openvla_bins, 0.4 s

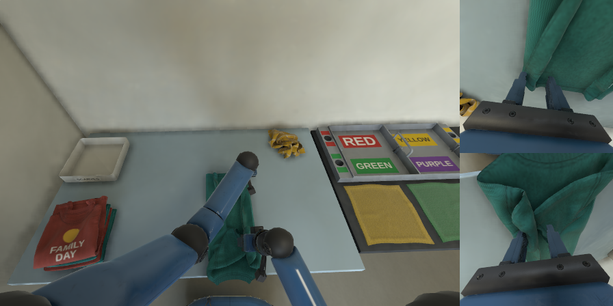R 58 312 736, -30 36 88, -95 -7 -29, 40. L 52 101 928, -3 31 95, -100 7 -6, 39. Base. Head 0 50. Camera 818, 0 -64 -77

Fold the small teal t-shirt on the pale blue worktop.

125 128 127 126 128 128 109 125 128 128 128 128 128 107 128 128 128 128 128
